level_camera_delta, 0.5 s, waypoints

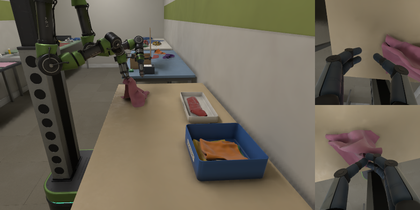R -190 338 1206, 20 98 -2, -11 1 -99, 0, tips 0 -7 145, 12 4 147, -12 4 146. L -116 397 1472, 7 100 0, 10 -1 -100, 27, tips 0 22 145, 12 -22 147, -12 -22 146. Base. Camera 524, 0 40 91, 100 0 0

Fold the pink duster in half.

R503518480500499502500t500528483i500477487m500479488 L448514448499483503501t500500500i500499500m500500500 B500500500
